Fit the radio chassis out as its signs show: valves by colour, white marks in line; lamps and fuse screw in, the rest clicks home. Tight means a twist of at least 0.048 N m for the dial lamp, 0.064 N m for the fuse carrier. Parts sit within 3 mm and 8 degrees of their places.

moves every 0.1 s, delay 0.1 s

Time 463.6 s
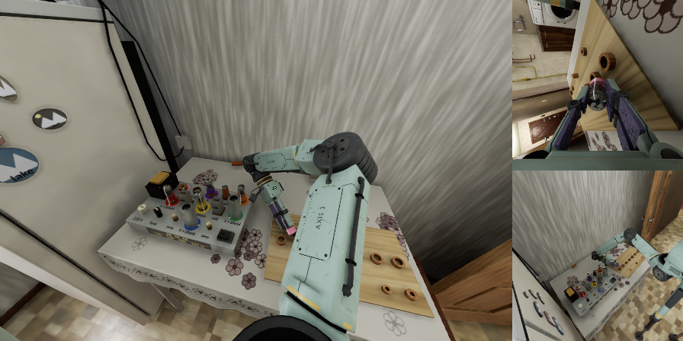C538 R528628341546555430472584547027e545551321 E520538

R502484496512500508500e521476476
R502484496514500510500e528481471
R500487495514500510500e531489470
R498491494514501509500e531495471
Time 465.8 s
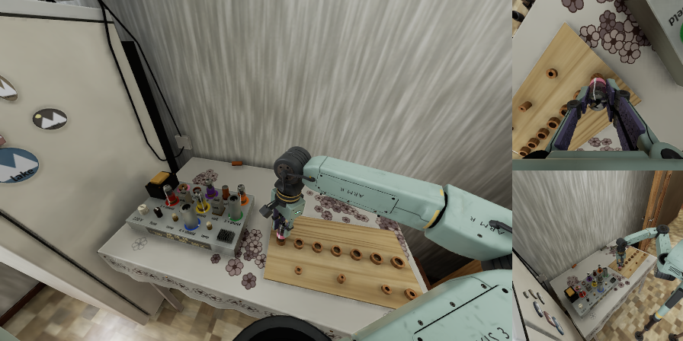C538 R522620329500600499448501585027e589555269 E520538

R502503499
R501504499
R500504500
R500505500
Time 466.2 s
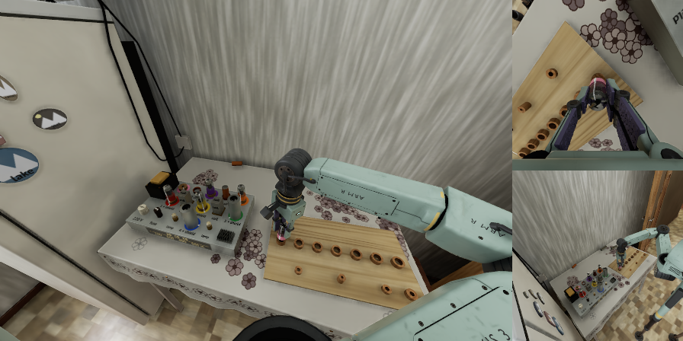C538 R522621329500600499448501585027e589556269 E520538

R500505500
R500504500
R500504500
R500504500
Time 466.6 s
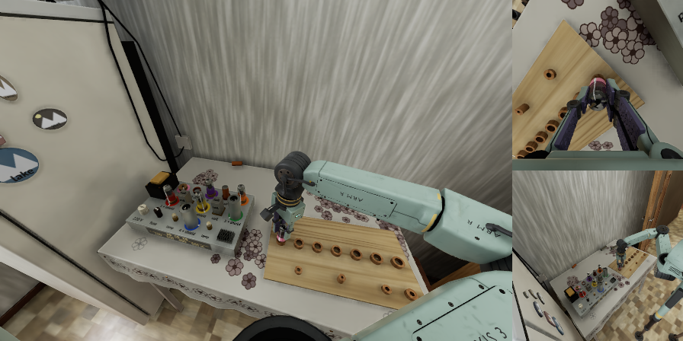C538 R522623329500600499448501585027e589556269 E520538

R500504500
R500504500
R500504500
R500503500
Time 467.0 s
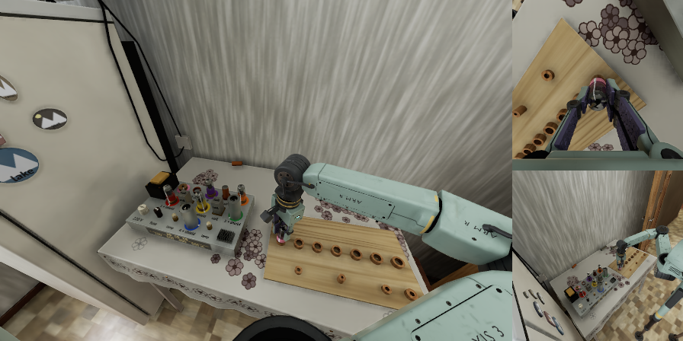C538 R522625329500600499448501585027e589557270 E520538

R500503500
R500502500
R500502499
R500500500
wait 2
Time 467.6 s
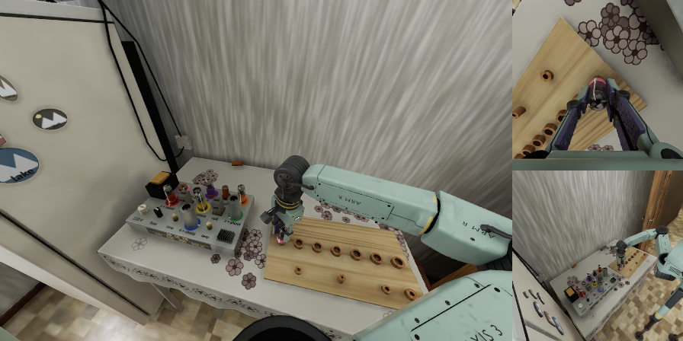C538 R522626329500600499448501585027e589558270 E520538

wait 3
R500500499500500500514
R500499500501500501500
R500495500
R500491500
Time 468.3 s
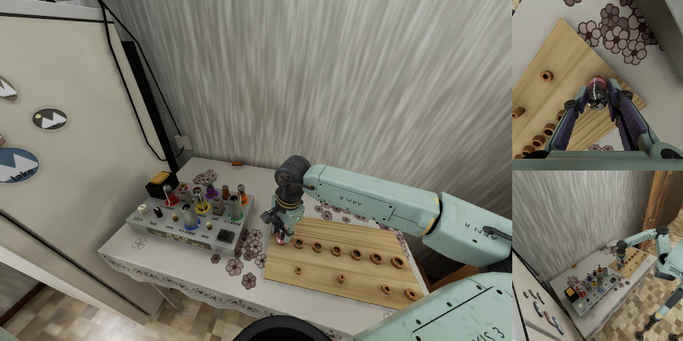C538 R522626329500600500448500585037e590558269 E520538

R500489500
R500488500
R500488500
R500489500500501500500
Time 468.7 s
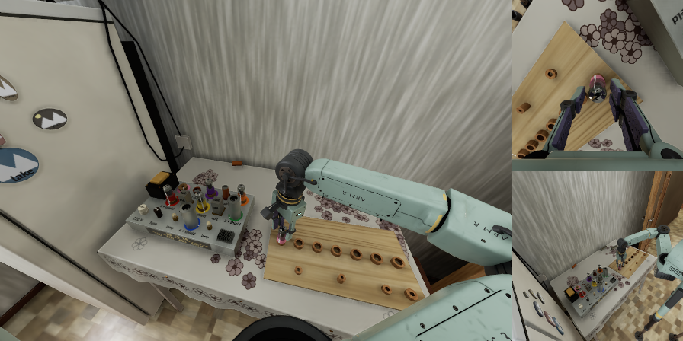C538 R522621329500600500448500585041e589556268 E520538

R500489500500505500500
R501489500500509500500
R500489500499511500500
R500488500499513500500
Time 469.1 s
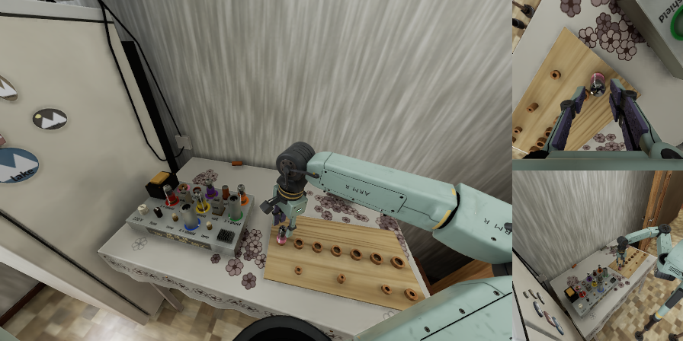C538 R523616329500600500456500590041e589553267 E520538

R500488500500513500500e499499500
R500490501500512500500e502508503
R500494501500513500500e501505503
R499498500500512500500
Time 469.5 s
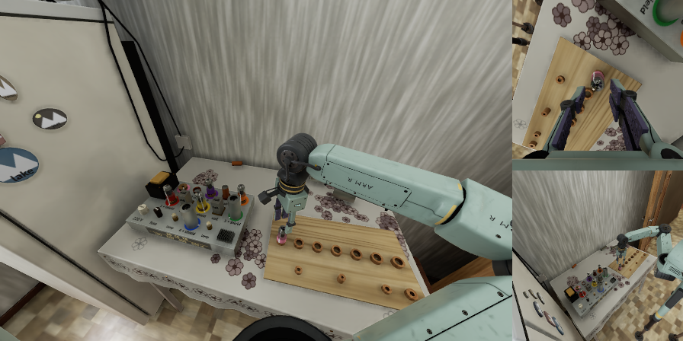C538 R522611329499600500474500597041e588553267 E520538

R499501499500509500500
R500503500500505500500
hold
hold
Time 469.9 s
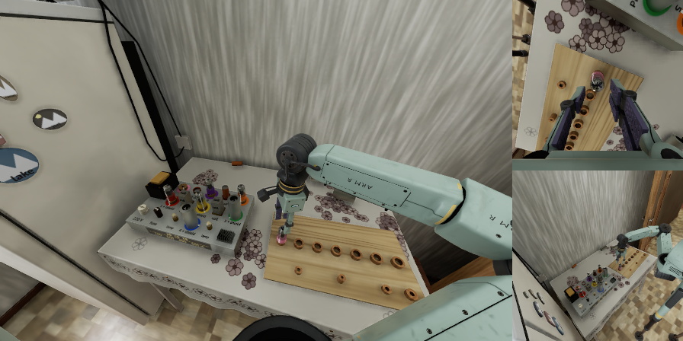C538 R522612329500600500485500599041e588552267 E520538

R500500500500500500500
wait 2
R500499500500505500500
R500499500500510500500
R500498500500514500500
R500498500500517500500e500502501
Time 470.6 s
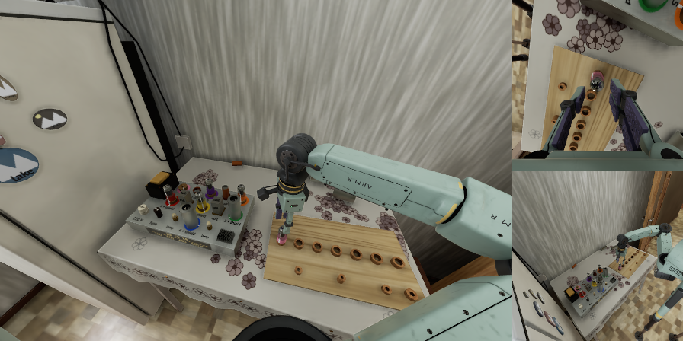C538 R522611329500600500493500600041e588551267 E520538

R500498500500519500500e502509503
R500499500500518500500
R500498499500518500500
R500498499500518500500
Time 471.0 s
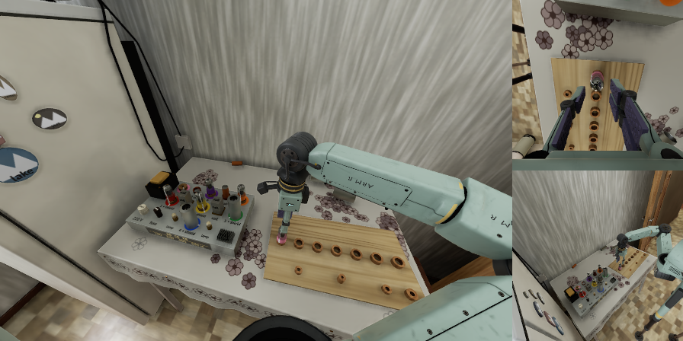C538 R522610329500600500519500598041e588552267 E520538

R500499500500518500500e498494499
R501499500500518500500e500503502
R500499500500518500500e503510503
R500500500500518500500
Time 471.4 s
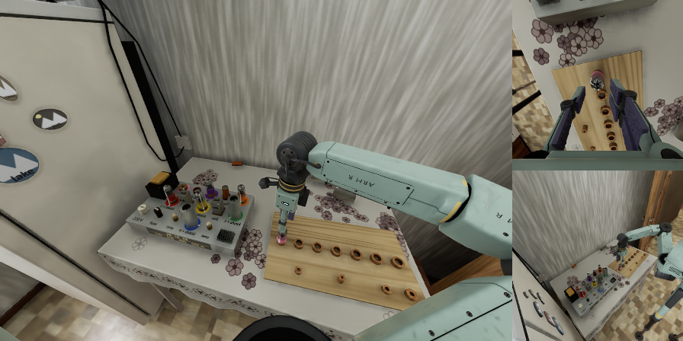C538 R522610329500600500545500589041e588550266 E520538

R500501500500518500500
R500501499500518500500e499496498
R500501500500518500500e501503501
R500502500500518500500e502509504
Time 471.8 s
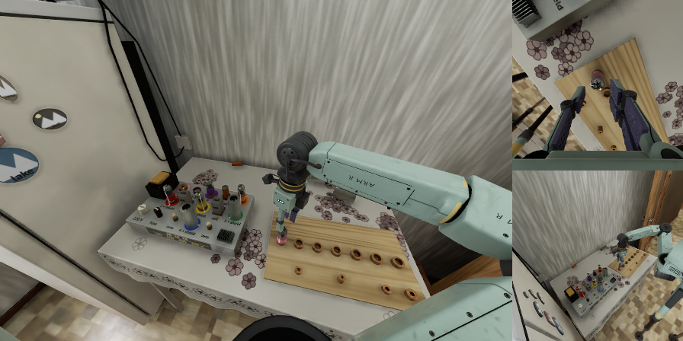C538 R522610329500600500568500574041e588550266 E520538

R500502500500518500500
R500502500500517500500
R500501500499516500500
R500501500499513500500
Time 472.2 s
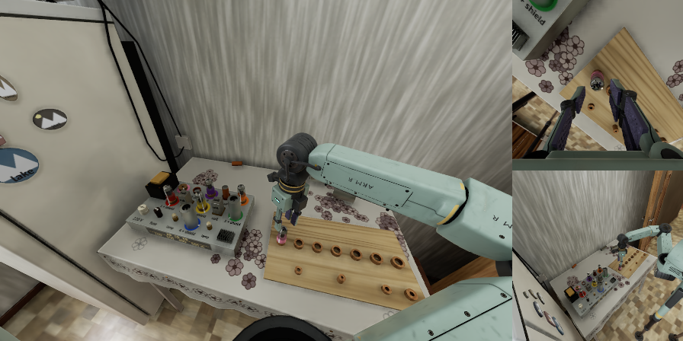C538 R522611329500600500585500553041e588551267 E520538

R500502500500508500500
R500502500500505500500
hold
hold
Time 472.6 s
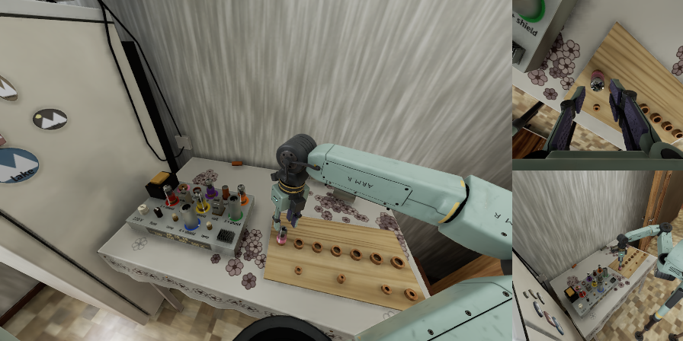C538 R522612329500600500592500540041e587549266 E520538

hold
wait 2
R500506499
R500512499
R500514500
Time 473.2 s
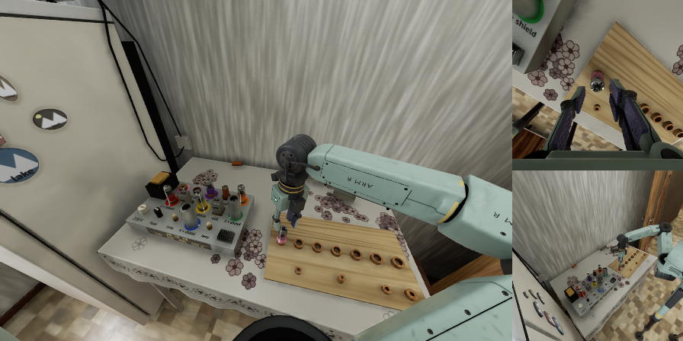C538 R522613329500600499592500540041e588550266 E520538

R500514500
R500514500
R499514499
R500512500
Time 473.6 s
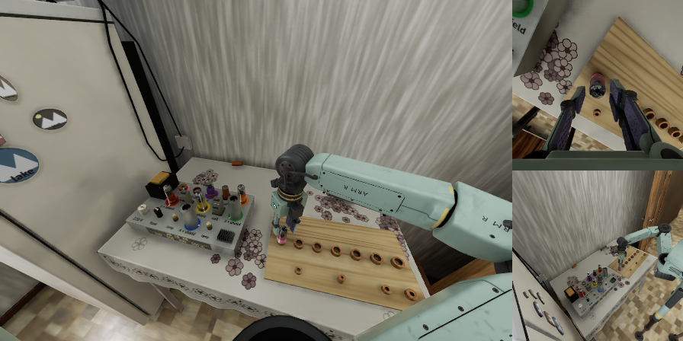C538 R522618329500600499592501540041e588552267 E520538

R500509500
R500505500
hold
hold
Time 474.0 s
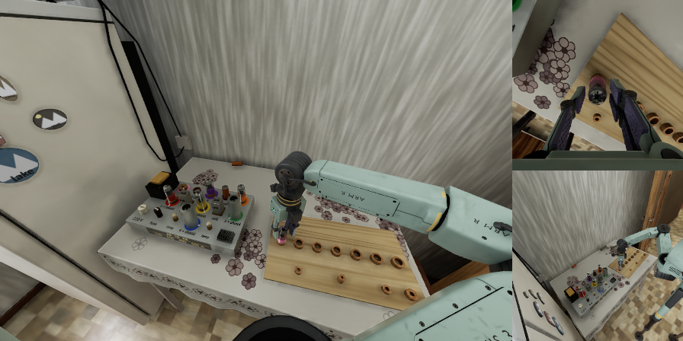C538 R522623329500600499592501540041e589554268 E520538

R500500500501500500476
Re501503499
R500500500500500500500
hold
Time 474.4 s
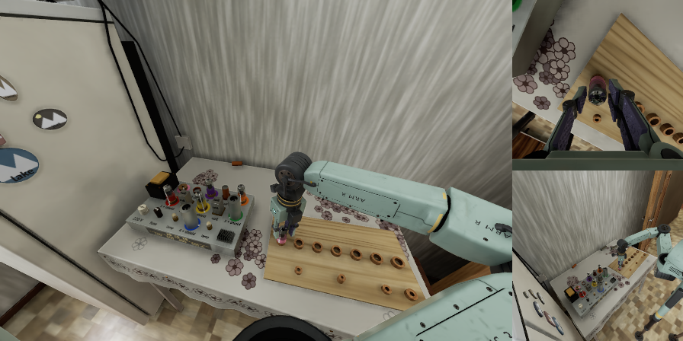C538 R522623329500600500592500540033e589554268 E520538

hold
hold
hold
hold
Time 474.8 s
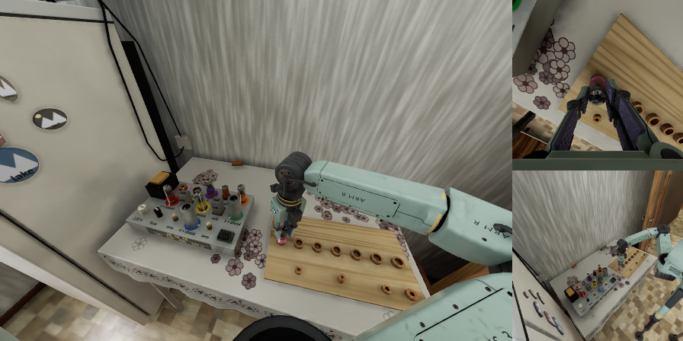C538 R522623329500600500592500540027e589554268 E520538

hold
hold
R500496500
R500491500
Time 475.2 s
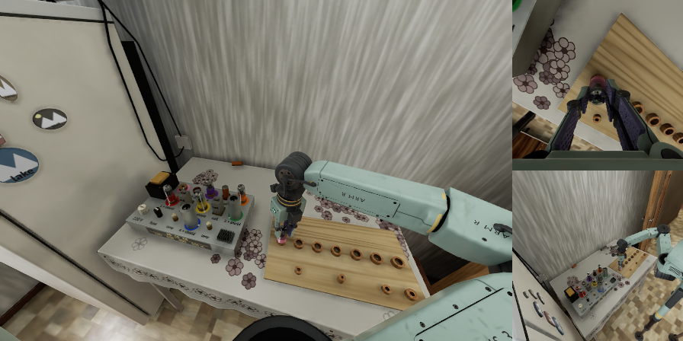C538 R522623329500600500592500540027e589554268 E520538

R500488500
R500488500
R500492500
hold
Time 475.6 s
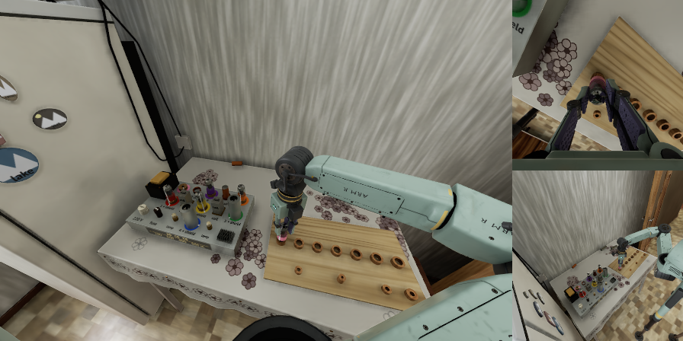C538 R522618329500600500592500540027e588552267 E520538

hold
hold
R500494500
R500486500
R499478501
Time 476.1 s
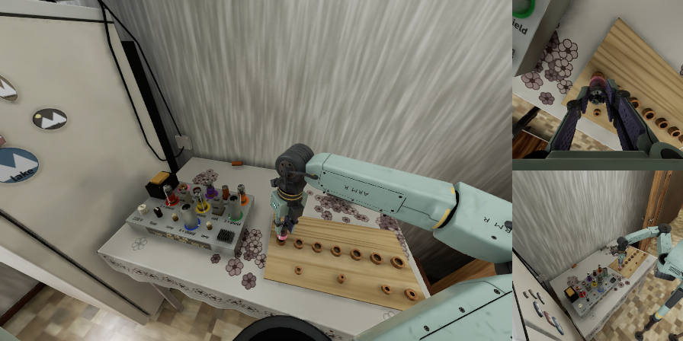C538 R522617329500600500592500540027e588552267 E520538

R496471502500499500500e496492503
R489464506500495500500e496503517
R481461510499491500500e491501528
R472464516499488500500
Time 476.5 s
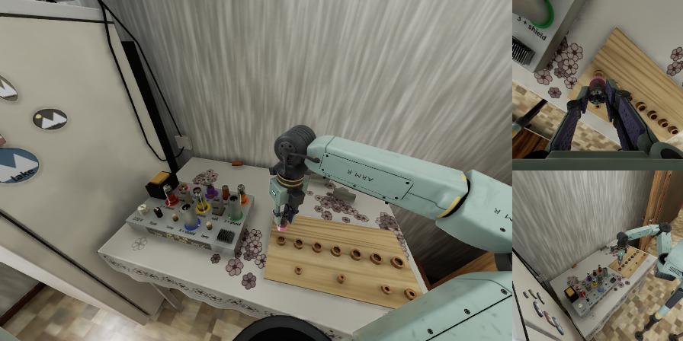C538 R520604330500600501590500543027e587550269 E520538

R463466520500487500500
R458472522500487500500
R456477524501487500500
R455482525501487500500
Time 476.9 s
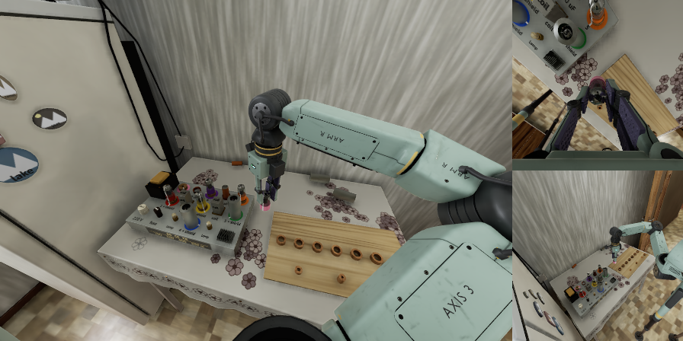C538 R505589338500600499581501559027e577544286 E520538

R453485526501487500500
R453490525501487500500
R452492526501487501500
R452494526500487501500
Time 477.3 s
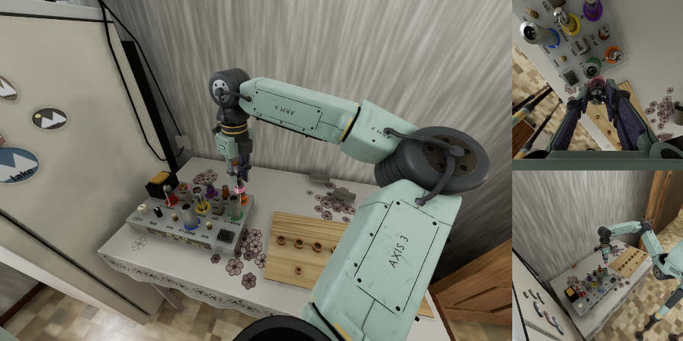C538 R485583349501600499568500573027e560539304 E520538

R452497527500486501500
R452501527501487500500
R452503526502487500500
R452505526501487501500
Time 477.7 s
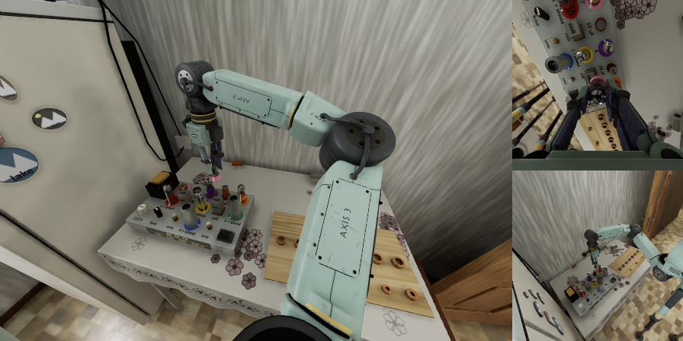C538 R464581361500600499552501586027e540540317 E520538

R453508526501487501500
R454513526501487500500
R453517526501487500500
R456523525501487501500
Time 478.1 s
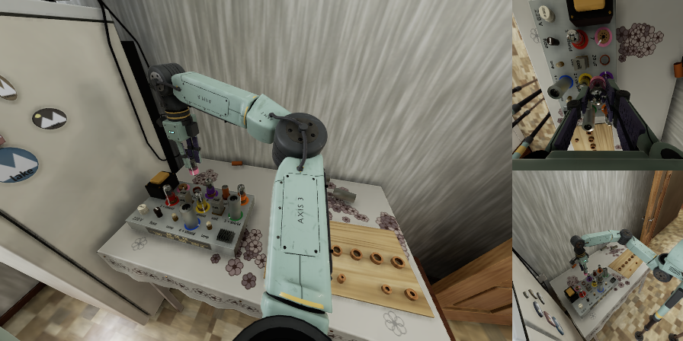C538 R443584372500600499534501594027e518544327 E520538

R461529523501487501500
R470533518501487500500
R480533512502487500500e481514504
R490529507501487501500
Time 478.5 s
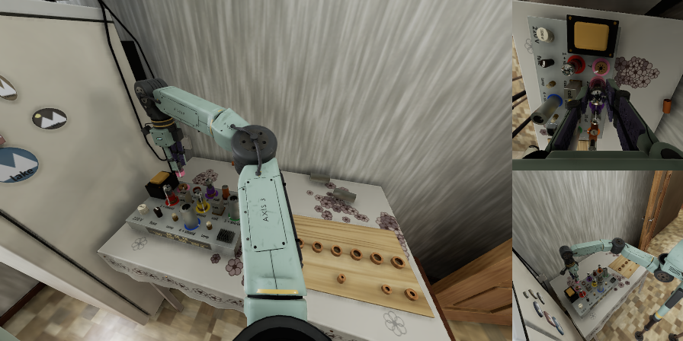C538 R426595381500600499515501599027e498552330 E520538

R497523504501488501500
R500514502500491500500
R501506501500495500500
hold
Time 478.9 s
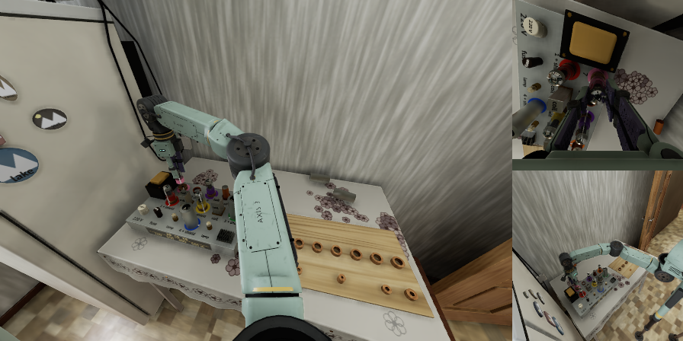C538 R423605383500600500497500600027e496557331 E520538

R501501500
hold
hold
R500500500
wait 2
R500504500
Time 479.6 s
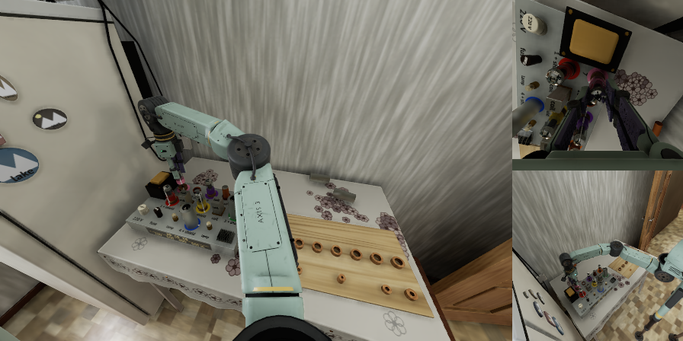C538 R424606383500600500496500600027e497557332 E520538

R500508500
R500510500
R500510500
R500509500
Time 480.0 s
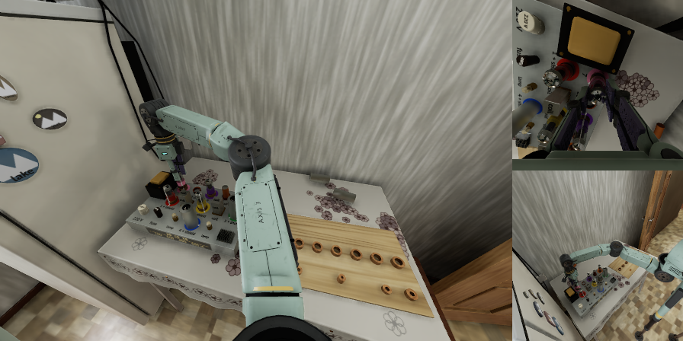C538 R424608383500600500496500600027e497558332 E520538

R500509500
R500511500
R500514500
R500515500
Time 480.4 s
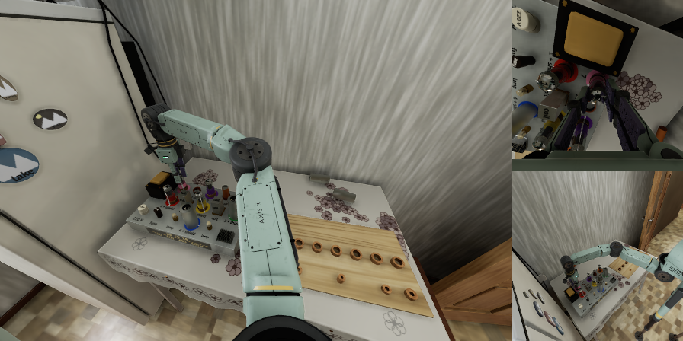C538 R424611384500600500496500600027e498560333 E520538

hold
hold
R500507500
R500502500499500499510
R500500500500500499509
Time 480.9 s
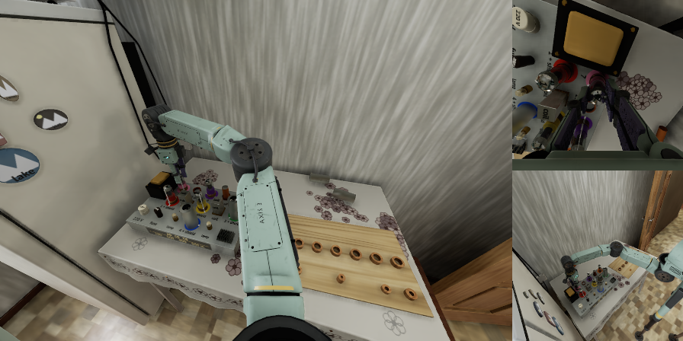C538 R424611384499600500496500600027e498560333 E520538

hold
hold
R499498500
R499493500
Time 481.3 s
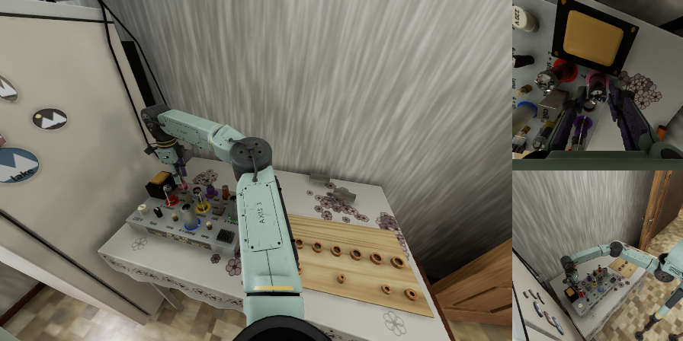C538 R424611383500600500496500600037e498559333 E520538

R500486500
R500480500
R500477500500500500534
R501481500500496498500
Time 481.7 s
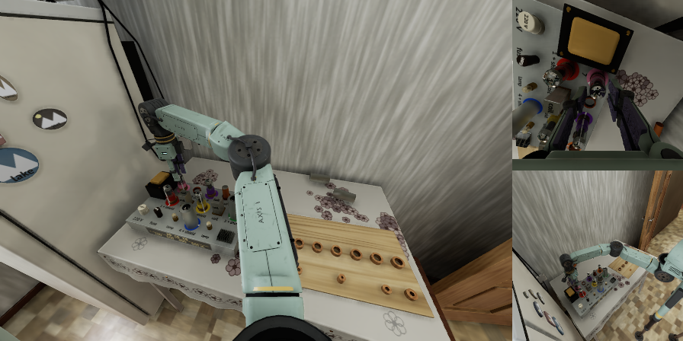C538 R424607383500600500496500600036e497557332 E520538

R502487501500491497500
R504490504500487495500
R507489507501485494500
R510489509502484494500
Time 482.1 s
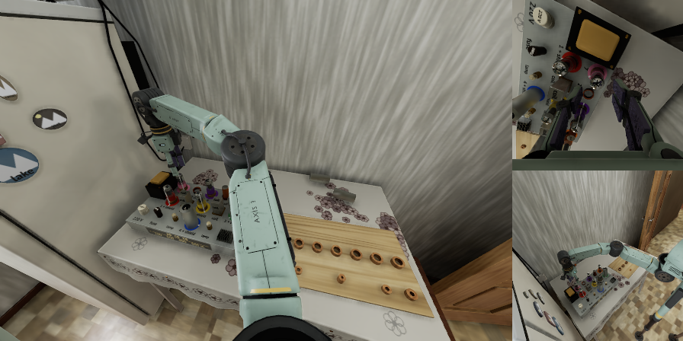C538 R424600384503600500487500599051e493554330 E520538

R513490512502483494500
R516492514502483494500
R518494516503482494500
R521496518504482494500
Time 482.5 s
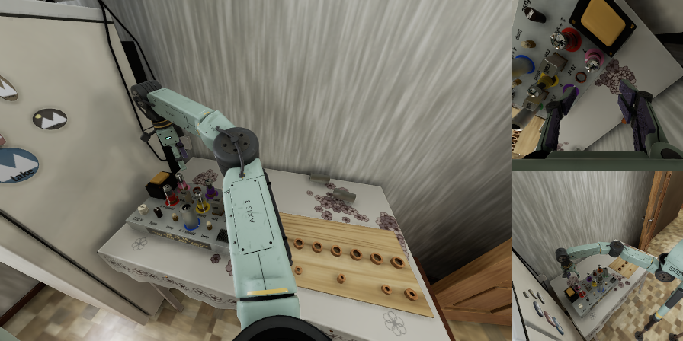C538 R429595388511599504463500593070e491552329 E520538

R523498520504483494500
R524500522504483494500
R525502522505483495500
R527504522505483495500
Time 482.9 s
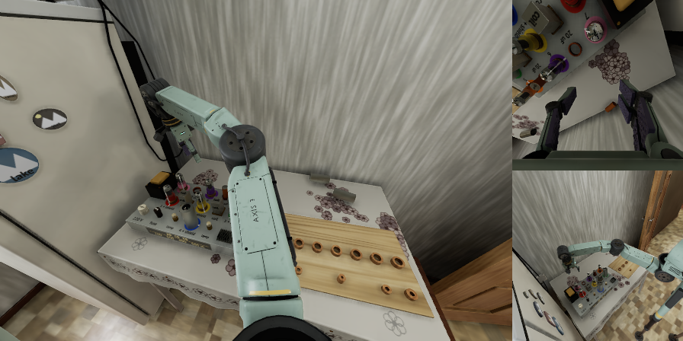C538 R438594396518597513440500580070e495551329 E520538

R527506523505482495500
R526509524505482496500
R526511524505483497500
R527513524506483497500
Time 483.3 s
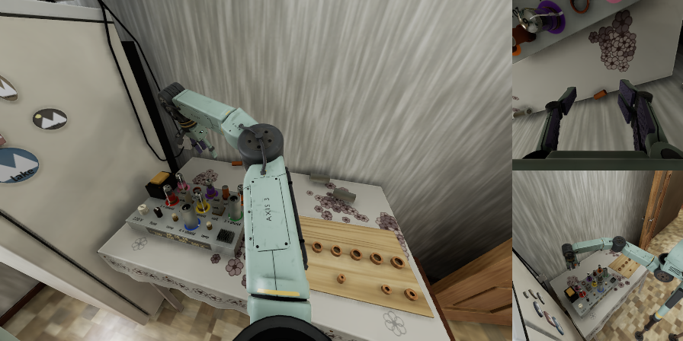C538 R451596407520594527419500558070e505551330 E520538

R526515524506483497500
R525517524506483497500
R522519523506483498500
R522522523507483499500
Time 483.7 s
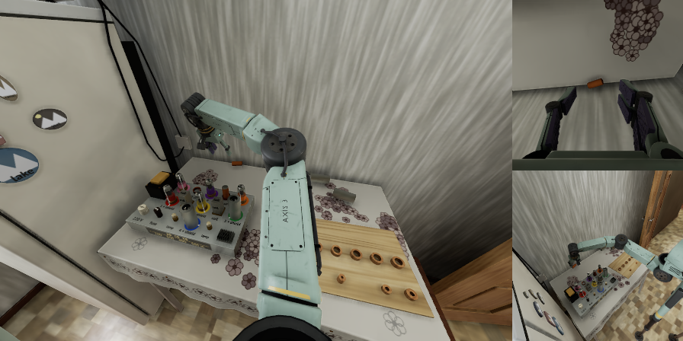C538 R463603418516591539407500536070e517553330 E520538

R520524523506483499500
R517528523504482500500
R514530523502483500500
R512530522501489500500
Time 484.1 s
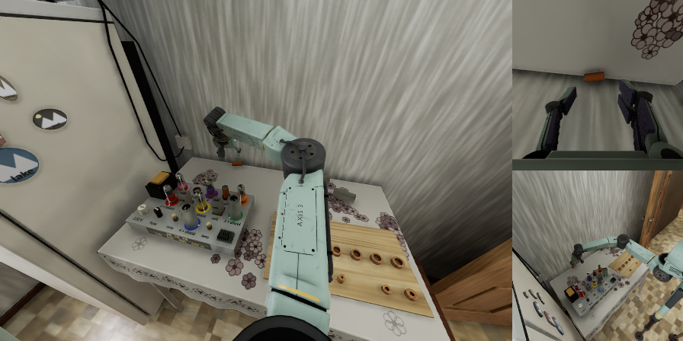C538 R471613428505587549400500510070e528560330 E520538

R508529519500494500500
R504525515
R502518511
R501511507
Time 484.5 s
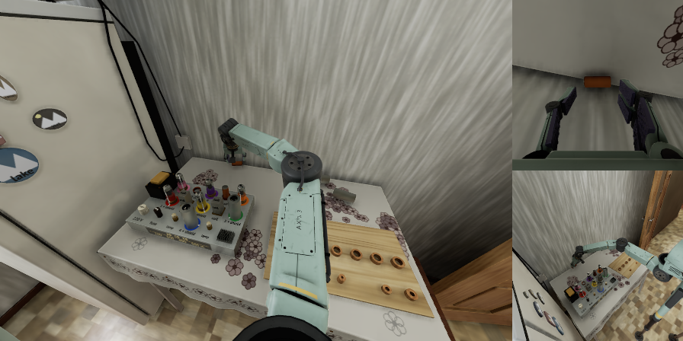C538 R475625435499587550400500498070e528569332 E520538

R500505503
hold
hold
hold
hold
